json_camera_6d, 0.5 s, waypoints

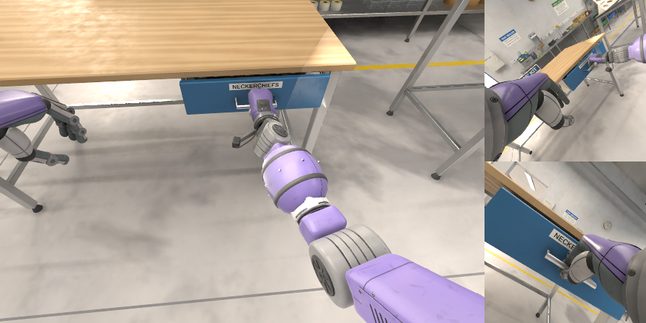R 34 -171 710, -6 -12 99, -7 -99 -12, 0, tips 14 42 123, 21 49 124, 5 48 122, -12 44 119. L -282 -24 371, 9 41 91, -34 87 -35, 26, tips 15 -27 124, 21 -68 125, 4 -68 125, -13 -68 122. Base. Head -5 52. Camera 1150, 0 -62 -79
{"right": {"position": [0.034, -0.171, 0.710], "rotation": [-0.996, 0.072, -0.052, -0.065, -0.990, -0.123], "gripper": 0.000, "thumb": [0.014, 0.042, 0.123], "index": [0.021, 0.049, 0.124], "middle": [0.005, 0.048, 0.122], "ring": [-0.012, 0.044, 0.119]}, "left": {"position": [-0.282, -0.024, 0.371], "rotation": [0.935, 0.279, -0.220, -0.343, 0.870, -0.354], "gripper": 0.026, "thumb": [0.015, -0.027, 0.124], "index": [0.021, -0.068, 0.125], "middle": [0.004, -0.068, 0.125], "ring": [-0.013, -0.068, 0.122]}, "base": [0.000, 0.000, 0.000], "head": [-0.086, 0.908]}

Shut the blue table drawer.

{"right": {"position": [0.033, -0.186, 0.715], "rotation": [-0.996, 0.069, -0.054, -0.062, -0.990, -0.123], "gripper": 0.000, "thumb": [0.020, 0.077, 0.103], "index": [0.019, 0.029, 0.113], "middle": [0.005, 0.043, 0.119], "ring": [-0.012, 0.042, 0.119]}, "left": {"position": [-0.282, -0.024, 0.371], "rotation": [0.935, 0.279, -0.221, -0.343, 0.870, -0.354], "gripper": 0.026, "thumb": [0.015, -0.027, 0.124], "index": [0.021, -0.067, 0.125], "middle": [0.004, -0.068, 0.125], "ring": [-0.013, -0.068, 0.122]}, "base": [0.000, 0.000, 0.000], "head": [-0.089, 0.906]}
